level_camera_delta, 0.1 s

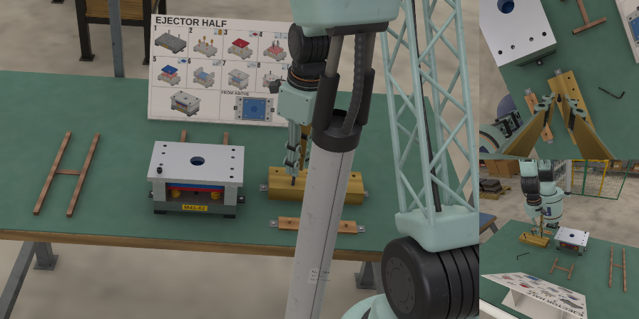R 187 961 1188, 0 100 0, 53 0 85, 19. Base. Camera 1069, 3 63 78, 100 -5 0

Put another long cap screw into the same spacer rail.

R500501500500500500481 B500500500
